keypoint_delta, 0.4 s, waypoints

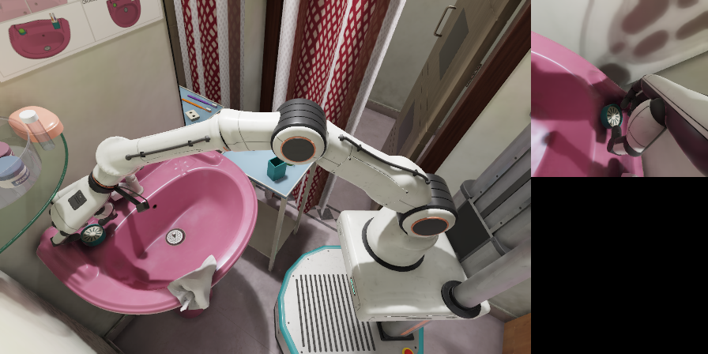R -438 746 421, -23 95 21, -73 -2 -68, 29, tips 23 31 155, 23 102 157, 9 62 105, -14 57 94, -31 56 85. Base. Camera 1572, 5 75 65, 100 -7 0

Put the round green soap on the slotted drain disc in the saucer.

R505447495504500504497501498t500500500i500500500m500500500r500500500l500500500
